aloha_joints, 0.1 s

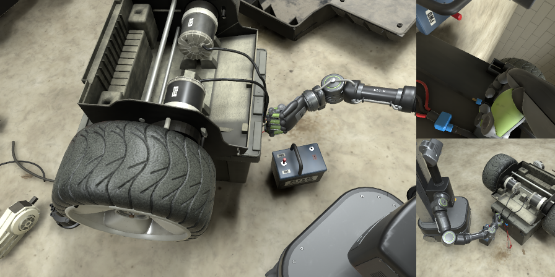R joints 37 66 123 94 154 45 2, 517 -98 258, 81 51 -29, -54 84 -2, 8, tips 19 34 97, 21 67 97, 6 50 71, -12 46 64, -26 44 58. Torso joints 136. Camera 172 295 1119, 42 -23 -88, -63 -77 -10
[0.648, 1.158, 2.151, 1.638, 2.689, 0.785, 0.041, 0.10, 0.019, 0.034, 0.097, 0.021, 0.067, 0.097, 0.006, 0.050, 0.071, -0.012, 0.046, 0.064, -0.026, 0.044, 0.058, 0.136]

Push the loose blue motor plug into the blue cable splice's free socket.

[0.781, 1.135, 2.067, 1.606, 2.547, 0.835, 0.244, 0.09, 0.019, 0.035, 0.097, 0.021, 0.067, 0.097, 0.006, 0.050, 0.071, -0.012, 0.046, 0.063, -0.026, 0.043, 0.058, 0.136]
